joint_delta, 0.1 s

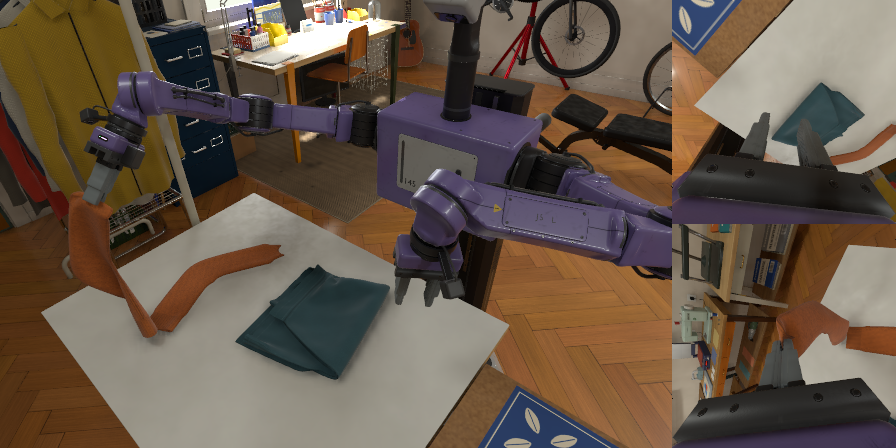R joints 104 47 105 64 -79 -88 -78, 720 -374 1163, 71 1 -70, -60 -50 -62, 3. L joints 110 51 90 107 -30 -113 -45, 460 158 1033, 0 -17 -99, 63 -77 13, 40. Torso joints 681. Base. Camera 904 400 1567, -58 -54 -60, -65 76 -5

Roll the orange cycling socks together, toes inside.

R496527481559492486562497 L500500500500500500501500 B500500500
